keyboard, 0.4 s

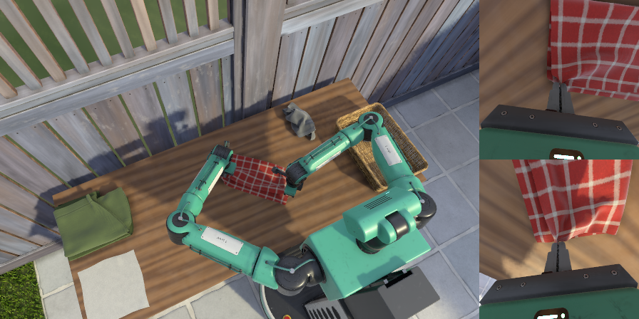R 242 1474 541, -1 100 -1, 32 2 95, 1. L -63 1471 623, 0 100 -1, 94 -1 -34, 2. Base. Camera 2326, 1 90 43, 100 -1 0

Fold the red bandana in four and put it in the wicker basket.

R> f2 s1 L> f2 s1
